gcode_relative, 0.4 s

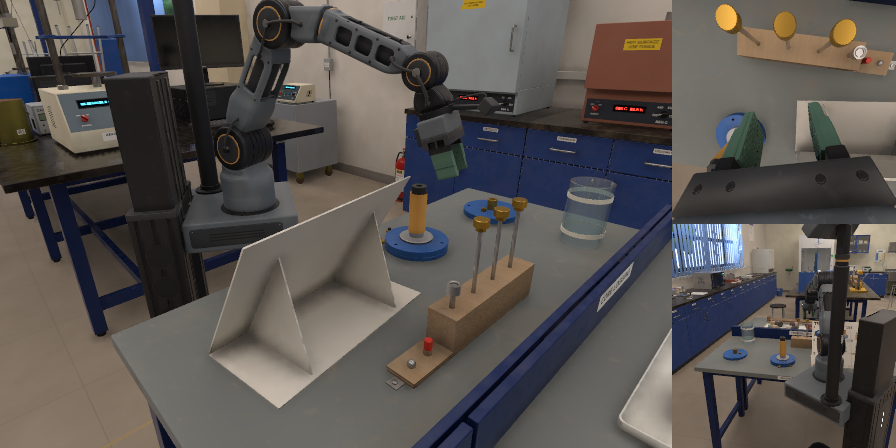R 465 -362 1109, 26 -23 -94, -66 -75 0, 51. Base. Camera 107 -1099 1334, 16 91 -39, 98 -18 -3

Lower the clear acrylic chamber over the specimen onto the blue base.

G91 G1 X-0.7 Y-0.5 Z0.4
M100 (base) -19.5 -1.0 6.1
